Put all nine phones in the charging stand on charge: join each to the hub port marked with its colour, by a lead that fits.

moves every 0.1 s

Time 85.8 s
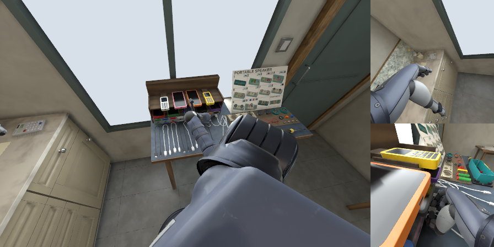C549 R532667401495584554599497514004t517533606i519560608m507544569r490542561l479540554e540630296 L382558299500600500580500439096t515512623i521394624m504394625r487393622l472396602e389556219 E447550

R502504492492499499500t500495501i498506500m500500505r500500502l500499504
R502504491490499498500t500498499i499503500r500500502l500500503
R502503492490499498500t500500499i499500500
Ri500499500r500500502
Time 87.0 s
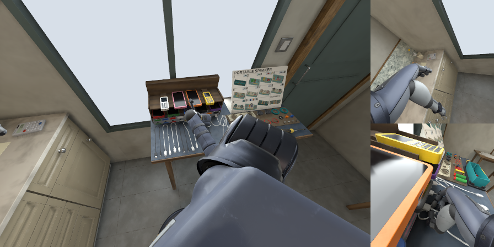C549 R533669396497591541599496516003t517534607i519559608m507544574r490540566l479539560e541630297 L382558299500600500580500439096t515512623i521394624m504394625r487393622l472396602e389556219 E447550

Ri500495500
Rt500503500i500495500
R500499501i501495500
R499498502t500504499
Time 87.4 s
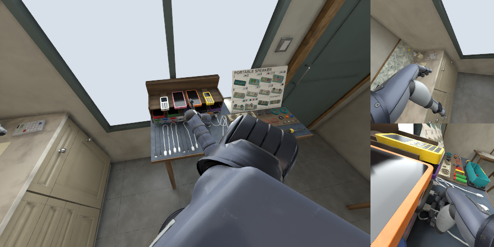C549 R533669396497591541599496516000t517536607i519553609m507544574r490540566l479539560e541630298 L382558299500600500580500439096t515512623i521394624m504394625r487393622l472396602e389556219 E447550

R498499504t501503497i501495497
R498499506t502514491i503486490m500500498r500500498l500500498
R498499508t504522485i505479483m500500497r500500497l501500497
R497500509500499500500t504523484i505478482m500500497
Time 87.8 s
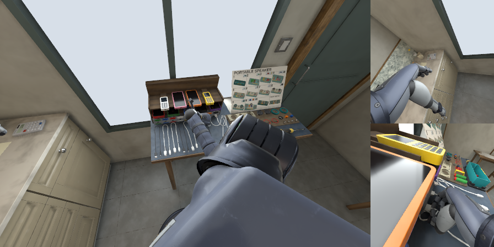C549 R533669398497591541599496516000t517539604i519552607m507544572r490540563l479539557e540629299 L382558299500600500580500439096t515512623i521394624m504394625r487393622l472396602e389556220 E447550

R497501508t504522485i505479483m500500497r500500497l501501497
R497500507t504520487i505479484m500500497r500500497
Rm500500497r500500497l500500498
Rt505521485i505480483m500500497r500500497l500500498
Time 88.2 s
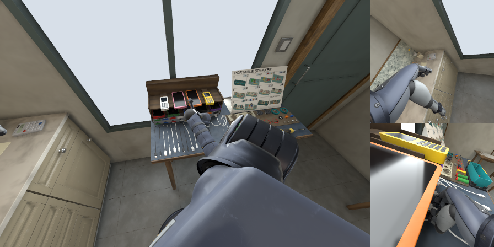C549 R533670399497591541599496516000t516541605i520549607m507544567r491540560l479540555e539629300 L382558299500600500580500439096t515512623i521394624m504394625r487393622l472396602e389556219 E447550

Rt505522484i505479482m500500497l500500498
Rm500500497r500501498l500501498
Rm500500497r499501498l500501498
Rt505523483i505479480m500501498
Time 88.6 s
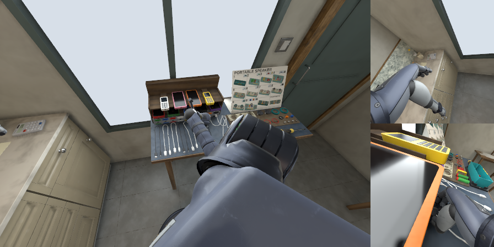C549 R533670399497591541599496516000t516542605i520549607m507544564r490541558l479541552e539629300 L382558299500600500580500439096t515512623i521394624m504394625r487393622l472396602e389556219 E447550

Rr500501499l500501499
Rt505522484i505479481
R499497501t504514490i503487488m500499503r500500501l500500501
R500497500t503500499i500503497m500499506r500499506l500499503
R500498499t502490501i498513500m500499506l501498507
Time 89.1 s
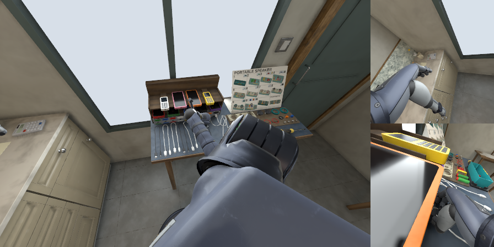C549 R532670399497591541599496517000t516542605i520550607m507544565r490541559l478541553e539629300 L382558299500600500580500439096t515512623i521394624m504394625r487393622l472396602e389556219 E447550

R500497498t502489502i498513501m499500505l500499504
R501494495t501490502i498510501m499500504r500500502
R502492492t501495500m499500505r500500502l500500502
R502493489t500498500i500501500m500500503
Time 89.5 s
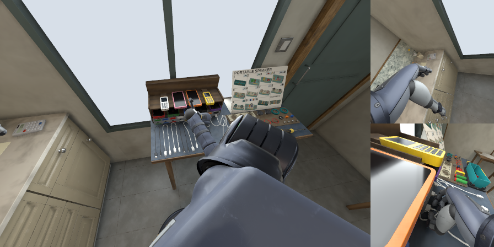C549 R533668397497591541599496516008t517531607i518564608m506544571r490540563l478540557e540629298 L382558299500600500580500439096t515512623i521394624m504394625r487393622l472396602e389556219 E447550

R502494488501500500500t500500499i500499500m500500502r500500502
R503496489t500501500m500500502r500500502
R502497492l500500501
R501498495t500501500m500500501
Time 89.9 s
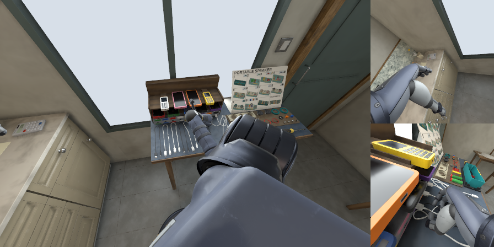C549 R534666393497591542599496516008t517530606i518564608m506543574r490540566l478539559e542630294 L382558299500600500580500439096t515512623i521394624m504394625r487393622l472396602e389556219 E447550

hold
hold
hold
R498498496501498500500
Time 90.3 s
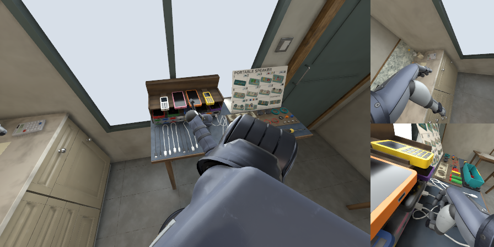C549 R534666392497591542599496516008t518531606i518564608m506543574r490540566l478539560e542630293 L382558299500600500580500439096t515512623i521394624m504394625r487393622l472396602e389556219 E447550

R496496491501493500500
R494495485500483500500
R493494481500473500500e539496474
R494494479500467500500e551490473
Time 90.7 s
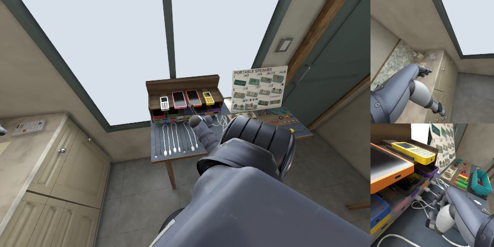C549 R531664386487591540592496540008t518531606i518564608m506543574r490540566l478539560e552630285 L382558299500600500580500439096t515512623i521394624m504394625r487393622l472396602e389556219 E447550

R494494480500464500500e555483477
R493495481500463501500e557476483
R492496482500463501500e558468491
R492497482500462500500e558461500
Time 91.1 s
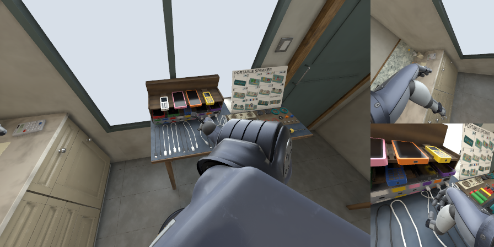C549 R527662377468591527557496582008t518531606i518564608m506543574r490540566l478539560e577620278 L382558299500600500580500439096t515512623i521394624m504394625r487393622l472396602e389556219 E447550

R492497482500462500500e556454510
R493498482500462501500e552447522
R493498483500462501500e546439535
R493498484499463501500e536432548
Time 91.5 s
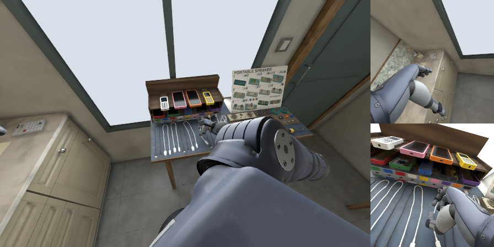C549 R523660367458591502496496600008t518531606i518564608m506543574r490540566l478539560e599598286 L382558299500600500580500439096t515512623i521394624m504394625r487393622l472396602e389556219 E447550

R492499485499465501500e522429559
R494499489500475501500
R497500494500485500500
R498500496500490500500
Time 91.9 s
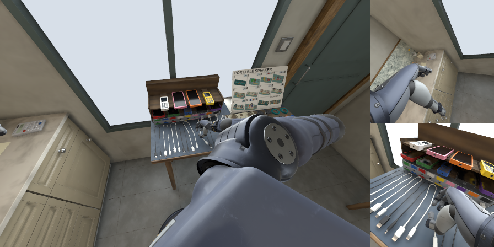C550 R521660362459591489465496594008t518531606i518564608m506543574r490540566l478539560e605575305 L382558299500600500580500439096t515512623i521394624m504394625r487393622l472396602e389556219 E447550

R498499495500491500500e497485517
R499500496500491500500e498491510
R499500497500491500500e498496506
R498500496500491500500e498497505
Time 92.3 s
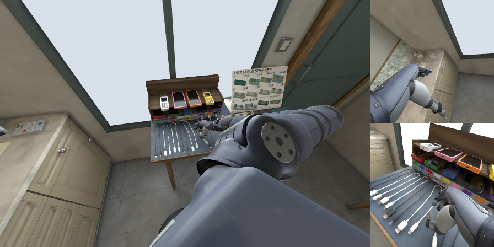C549 R520660360461591483451496587008t518531606i518564608m506543574r490540566l478539560e604571310 L382558299500600500580500439096t515512623i521394624m504394625r487393622l472396602e389556219 E447550

R498500496500491500500e499497504
R498500495500489500500e499505499
R497499494500486500500e500517490
R495499493500484500500e499526484
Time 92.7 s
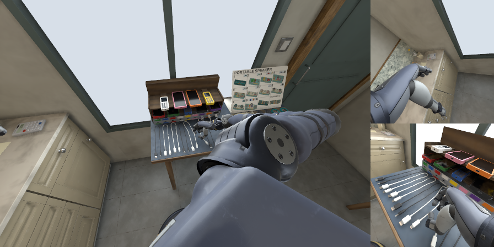C549 R520660358465591477438496578008t518531606i518564608m506543574r490540566l478539560e603574309 L382558299500600500580500439096t515512623i521394624m504394625r487393622l472396602e389556219 E447550

R496499492500484500500e496529484
R496499492500483500500e494526489
R494502489500475500500
R492504485500467500500
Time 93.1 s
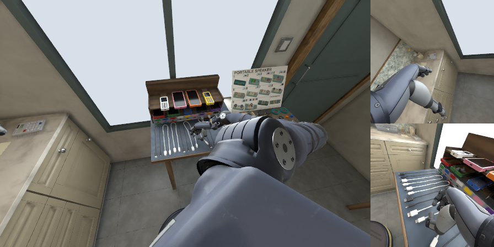C549 R517661352476591466414496550008t518531606i518564608m506543574r490540566l478539560e600585306 L382558299500600500580500439096t515512623i521394624m504394625r487393622l472396602e389556219 E447550

R492505485500464500500
R492507485499465500500
R493507487499469500500
R495506489500474500500
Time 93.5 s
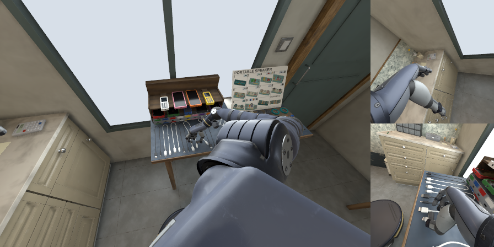C550 R515664346495590458400496503008t518531606i518564608m506543574r490540566l478539560e592589316 L382558299500600500580500439096t515512623i521394624m504394625r487393622l472396602e389556219 E447550

R497505491500480500500e485502517
R498506494500486500500e489501512
R498506497500493500500
R499505499500497500500
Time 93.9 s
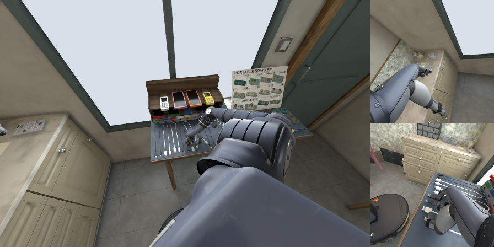C549 R514667343503590457401496485008t518531606i518564608m506543574r490540566l478539560e587591322 L382558299500600500580500439096t515512623i521394624m504394625r487393622l472396602e389556219 E447550

R500503499
R500502499
hold
hold
hold
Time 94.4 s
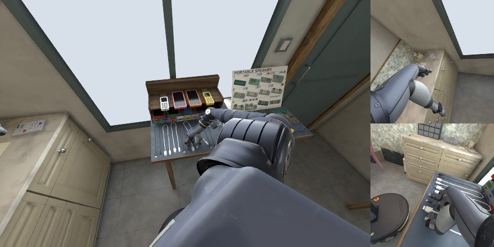C549 R514667343503590457401496484008t518531606i518564608m506543574r490540566l478539560e586591322 L382558299500600500580500439096t515512623i521394624m504394625r487393622l472396602e389556219 E447550

R498504495
R496508491500501500500
R497508494
R499507498
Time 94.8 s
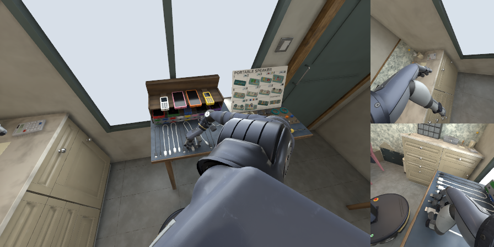C549 R513670341503590457401496485008t518531606i518564608m506543574r490540566l478539560e586593320 L382558299500600500580500439096t515512623i521394624m504394625r487393622l472396602e389556219 E447550

R500506500
R500504500
hold
hold
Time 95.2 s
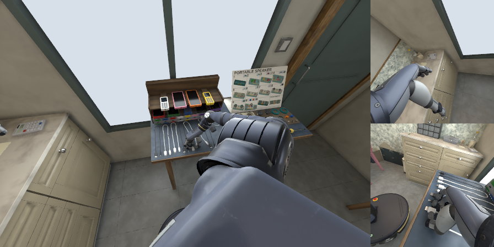C549 R513671341502590457401495485007t518531606i518563608m506543574r490540566l478539560e585594320 L382558299500600500580500439096t515512623i521394624m504394625r487393622l472396602e389556219 E447550

hold
Rt499504500i500495500
R500503500
Ri500495500
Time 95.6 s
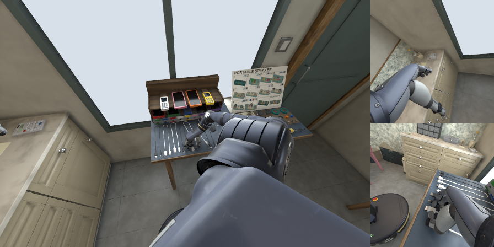C549 R513671341502590457401495485004t518533606i518560608m506543574r490540566l478539560e585594320 L382558299500600500580500439096t515512623i521394624m504394625r487393622l472396602e389556219 E447550

R501503500t499499500i500499500
R501503500500500499500t500501498i501497498m500500498r500500498l501500498
Rm500500497r500500497
R501502502t499503499m500500497l501500497
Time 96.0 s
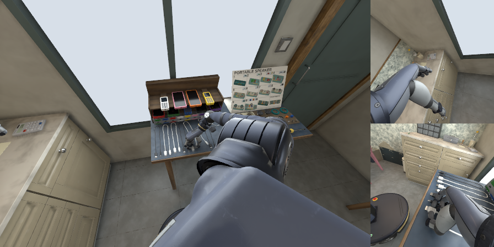C549 R513671341503591458401496485004t519532606i519559607m506543572r490540564l479539558e585594320 L382558299500600500580500439096t515512623i521394624m504394625r487393622l472396602e389556219 E447550

R500502505m500500497r500500497
R499502510m500500497r500500497l500500498
R498503515
R498505516m500500497r500501498l500501498
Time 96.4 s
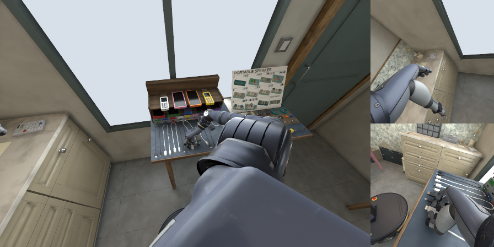C549 R512672345503590457401496485004t519533606i519560607m506543569r490540561l479540556e583595322 L382558299500600500580500439096t515512623i521394624m504394625r487393622l472396602e389556220 E447550

R499507514
R500508510
hold
R501508503
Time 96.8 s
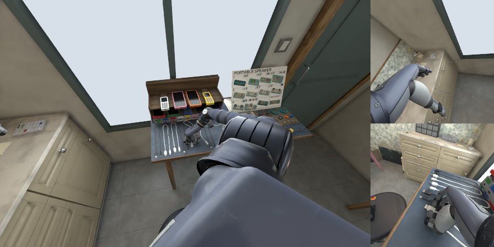C549 R511672349503591458401496485004t522533605i519560607m506543567r491541560l479541554e580597324 L382558299500600500580500439096t515512623i521394624m504394625r487393622l472396602e389556220 E447550

hold
hold
hold
hold
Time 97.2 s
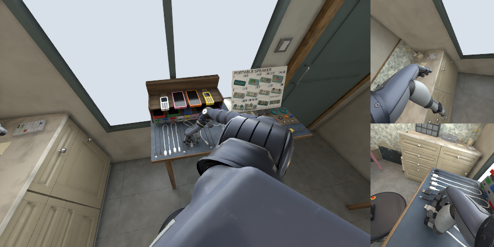C549 R511672349503591458401497485004t522533605i519560607m506543567r491541560l479541554e580597324 L382558299500600500580500439096t515512623i521394624m504394625r487393622l472396602e389556220 E447550

R501505502
R501502503
R501501504
R500500506
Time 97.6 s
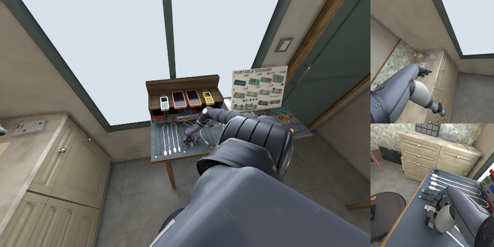C549 R511672349503590458401497485004t520533606i519560607m506543567r491541560l479541554e580596324 L382558299500600500580500439096t515512623i521394624m504394625r487393622l472396602e389556219 E447550

R500500508
R499501510
R499505508
R500509505
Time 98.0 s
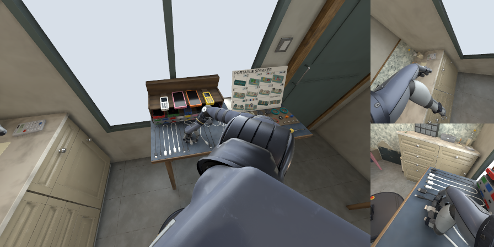C549 R511672353503590457401496485004t520533606i519560607m506543567r491541560l479541554e578597325 L382558299500600500580500439096t515512623i521394624m504394625r487393622l472396602e389556220 E447550

R501509502
hold
hold
hold
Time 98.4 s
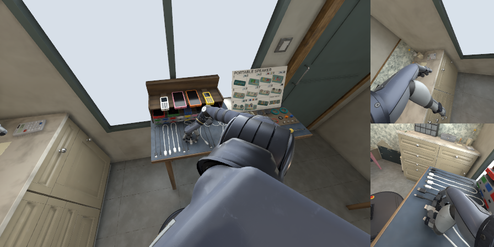C549 R511672354503591458401497485003t521533605i519560607m506543567r491541560l479541554e577598326 L382558299500600500580500439096t515512623i521394624m504394625r487393622l472396602e389556220 E447550

R501505500
R501502501
R501501502
R501500504
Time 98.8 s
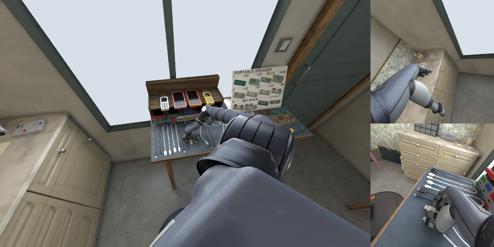C549 R511672354503591458401497485004t520533606i519560608m506543567r491541560l479541554e577597326 L382558299500600500580500439096t515512623i521394624m504394625r487393622l472396602e389556219 E447550

R500500506
R499501507
R499505506
R500508503t500502499m500501500r499501499
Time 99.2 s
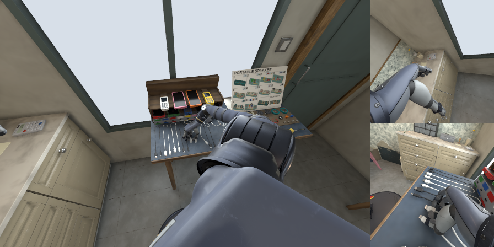C549 R510672357503591458401496485004t520533606i519560607m506544567r491541560l479541554e575598327 L382558299500600500580500439096t515512623i521394624m504394625r487393622l472396602e389556220 E447550

R501509501
R501508500
Rl500500499
hold
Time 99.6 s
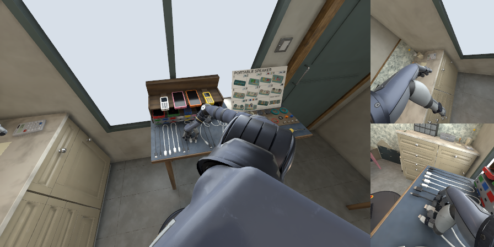C549 R510672357503591458401497485004t521533605i519560607m506544567r490542559l479541554e574599327 L382558299500600500580500439096t515512623i521394624m504394625r487393622l472396602e389556220 E447550

hold
hold
R501505499t497503499i500495499
R502503499t498507497i501492497
Rt498511495i502489495m500500499r500500499
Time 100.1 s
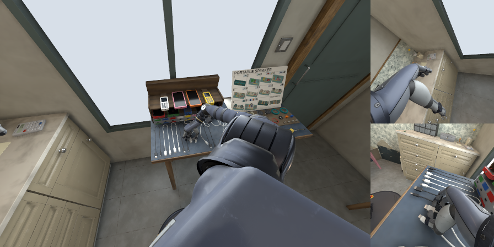C549 R510672357503591458401497485004t521533606i518560608m506544567r490542559l478541553e575598327 L382558299500600500580500439096t515512623i521394624m504394625r487393622l472396602e389556219 E447550

R501502500i502488494m500500498r500501498l500501499
Rm500500497r500501498l500501498
R501501500r500501498
R501500500
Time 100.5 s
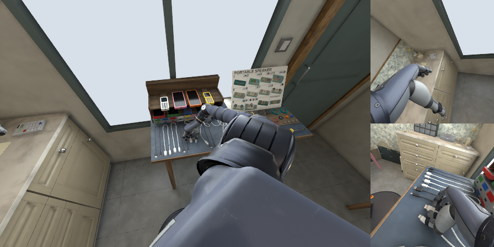C549 R510672357503591458401496485004t521533606i518560608m506544564r490543557l478542551e575598327 L382558299500600500580500439096t515512623i521394624m504394625r487393622l472396602e389556219 E447550

R501498500
R501497500
R500496499t499508496i502492496m500501499r500500499
R500495499t499505497i501494497l500500499
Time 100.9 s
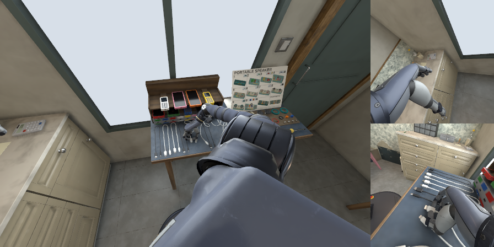C549 R510671356503590458401496485004t520533606i518560608m506545563r490543556l478542551e575598327 L382558299500600500580500439096t515512623i521394624m504394625r487393622l472396602e389556219 E447550

R500494500
R500493500500503500500
R500491500500506500500
R501489500500514500500e519488493
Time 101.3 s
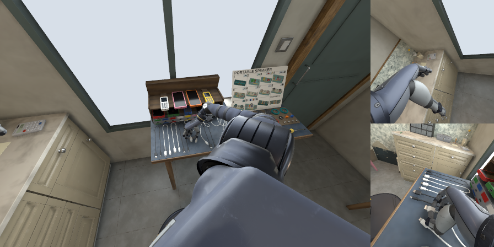C549 R510668356501591458401496490005t519533606i518560608m506545563r490543556l478542550e578596326 L382558299500600500580500439096t515512623i521394624m504394625r487393622l472396602e389556219 E447550

R501488500500522500500e526485487
R502490500500527500500t500506497e528487481
R502493502500530501500e527490477
R503495504500532501500
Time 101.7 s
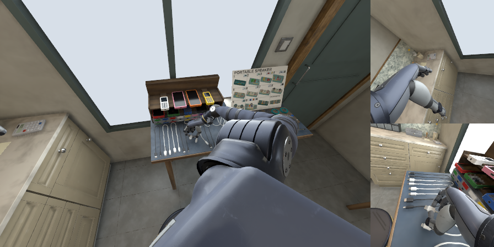C549 R510663357482590461406496535005t519533606i518560608m506545563r490543556l478542550e590589319 L382558299500600500580500439096t515512623i521394624m504394625r487393622l472396602e389556219 E447550

R504496506500532500500t500507497i501493497
R505497508500531500500t500509496i501492496
R505497510500530500500t501510495i502491495
R504498509500525500500t501511494i502490494
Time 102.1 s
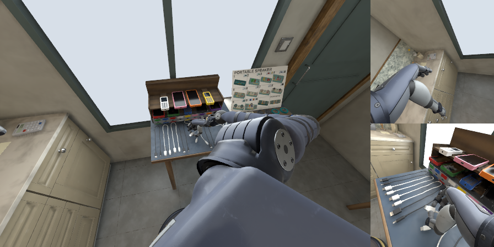C549 R512661362467590473432497573004t520533606i518560608m506545563r490543556l478542550e598583312 L382558299500600500580500439096t515512623i521394624m504394625r487393622l472396602e389556219 E447550

R503498507500519500500t501512494i502489494e505480506
R502499505500517500500t501510494i502490495e504500492
R502499506500519501500t500506497i501494498e503530467
R504498509500524500500i501495498e495556446
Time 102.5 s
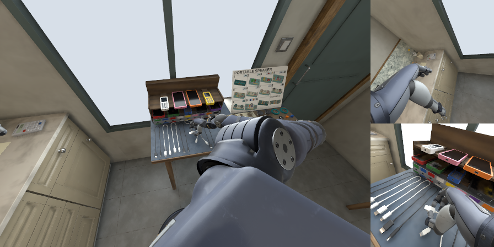C550 R513661364461590482451496587004t520533606i518559608m506545563r490543556l478542550e600584307 L382558299500600500580500439096t515512623i521394624m504394625r487393622l472396602e389556219 E447550

R505499510500528500500e482565439
R505500510501530500500
R504501510500531499500t500508496i501493496
R504502510500531499500t500509496i501492496
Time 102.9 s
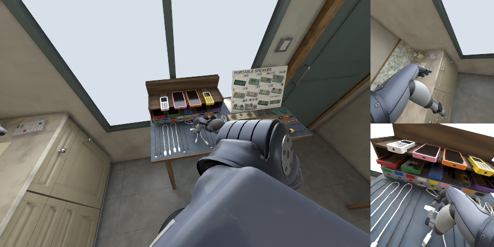C549 R515661370457590503500496600004t520533606i518559608m506545563r490543556l478542550e588611283 L382558299500600500580500439096t515512623i521394624m504394625r487393622l472396602e389556219 E447550

R504502510500531499500t501510495i502491495
R504503510500532499500t501511494i502490494e445535477
R504503509500532499500t500512493i502489494e456524491
R504504510500531499500t500512493e469514504
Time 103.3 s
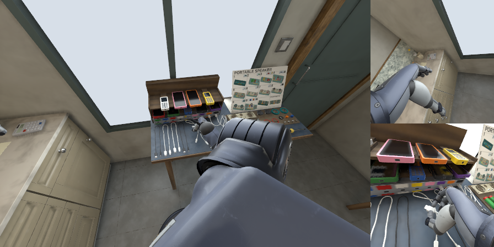C549 R517662375463590523546497589004t520533606i518559608m506545563r490543556l478542550e566626273 L382558299500600500580500439096t515512623i521394624m504394625r487393622l472396602e389556219 E447550

R503505511500531500500e476510514
R503505512500531500500e480507521
R504506512500531499500e477507524
R504506512500530499500e474505526
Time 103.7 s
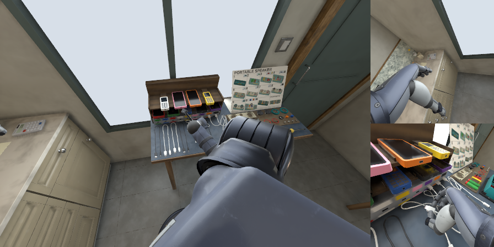C549 R519664381478590537582497557004t520533606i518559608m506545563r490543556l478542550e556630280 L382558299500600500580500439096t515512623i521394624m504394625r487393622l472396602e389556219 E447550

R503506512500529499500e469505524
R503505510500526499500e470504522
R502505508499522500500e474502519
R502503508500516500500t501510494i502491495e479500516
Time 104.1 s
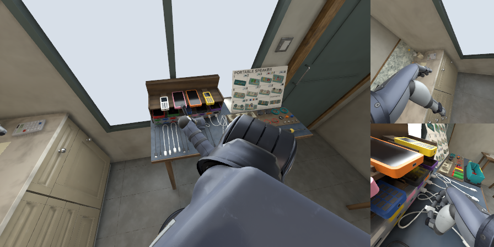C549 R521666385492590542596496527004t520533606i518559608m506545563r490543556l478542550e544631289 L382558299500600500580500439096t515512623i521394624m504394625r487393622l472396602e389556219 E447550

R502502507500511500500t500507496i501494497
R501502507500506500500t500506497i501495498
R499501507
R499500506
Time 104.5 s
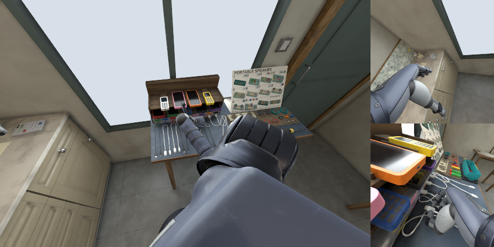C549 R521667389496590543599496516004t520533606i518559609m506545563r490543556l478542550e539631294 L382558299500600500580500439096t515512623i521394624m504394625r487393622l472396602e389556219 E447550

R499500505500500500500i501495497
R499500503
hold
hold
R500500501
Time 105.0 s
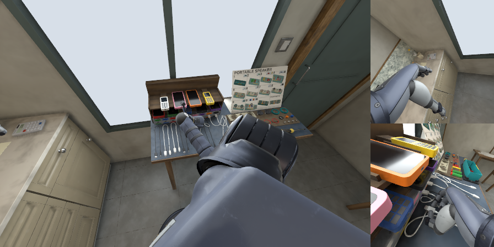C549 R521667390496590543599496516004t520533606i518559608m506545563r490543556l478542550e538631295 L382558299500600500580500439096t515512623i521394624m504394625r487393622l472396602e389556219 E447550

R499499508500499500500
R497498515500498500500
R497499514
R498500510
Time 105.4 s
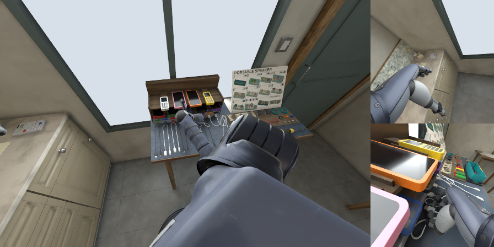C549 R520667394496590543598496518004t520533606i518559608m506545563r490543556l478542550e537630299 L382558299500600500580500439096t515512623i521394624m504394625r487393622l472396602e389556219 E447550

R499500506
R500499504
R500500503
R499500503
